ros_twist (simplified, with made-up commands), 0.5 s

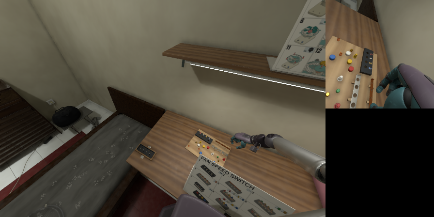R 607 -38 179, 0 0 -100, 50 87 0, 13, tips 16 25 124, 16 63 124, 6 43 73, -10 40 66, -21 39 59. Base. Camera 14 195 895, 62 38 -69, 52 -85 0

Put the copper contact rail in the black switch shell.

twist: {linear: {x: 0.025, y: -0.001, z: -0.040}, angular: {x: 0.00, y: 0.00, z: 0.21}}
gripper: {position: 0.016}
thumb: {thumb_x: -0.001, thumb_y: 0.000, thumb_z: 0.000}
index: {index_x: 0.001, index_y: 0.001, index_z: -0.001}
middle: {middle_x: 0.000, middle_y: -0.001, middle_z: 0.000}
ring: {ring_x: 0.000, ring_y: 0.000, ring_z: 0.002}
little: {little_x: 0.000, little_y: 0.000, little_z: -0.001}
cmd_vel: {linear: {x: 0.000, y: 0.000}, angular: {z: 0.000}}
